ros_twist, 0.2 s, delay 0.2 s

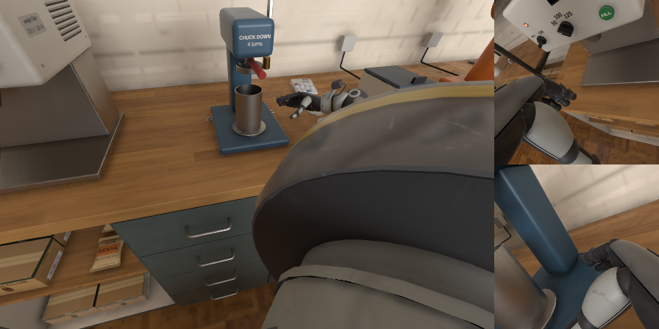R 421 -662 81, 66 66 -35, 72 -69 4, 81, tips 13 -17 99, 17 93 103, 3 97 101, -11 97 98, -25 101 75. L 597 -14 309, 0 0 -100, -100 0 0, 81, tips 13 10 103, 18 -89 104, 3 -90 105, -11 -90 102, -24 -88 86. Camera 201 -71 402, 38 -63 -68, -85 -52 0

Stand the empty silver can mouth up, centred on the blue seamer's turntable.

right_twist: {linear: {x: 0.000, y: -0.002, z: 0.001}, angular: {x: 0.00, y: 0.00, z: 0.00}}
right_gripper: {position: 0.080}
right_thumb: {thumb_x: 0.000, thumb_y: 0.000, thumb_z: 0.000}
right_index: {index_x: 0.000, index_y: 0.000, index_z: 0.000}
right_middle: {middle_x: 0.000, middle_y: 0.000, middle_z: 0.000}
right_ring: {ring_x: 0.000, ring_y: 0.000, ring_z: 0.000}
right_little: {little_x: 0.004, little_y: -0.005, little_z: 0.006}
left_twist: {linear: {x: 0.000, y: 0.000, z: 0.000}, angular: {x: 0.00, y: 0.00, z: 0.00}}
left_gripper: {position: 0.081}
left_thumb: {thumb_x: 0.000, thumb_y: 0.000, thumb_z: 0.000}
left_index: {index_x: 0.000, index_y: 0.000, index_z: 0.000}
left_middle: {middle_x: 0.000, middle_y: 0.000, middle_z: 0.000}
left_ring: {ring_x: 0.000, ring_y: 0.000, ring_z: 0.000}
left_little: {little_x: 0.000, little_y: 0.000, little_z: 0.000}
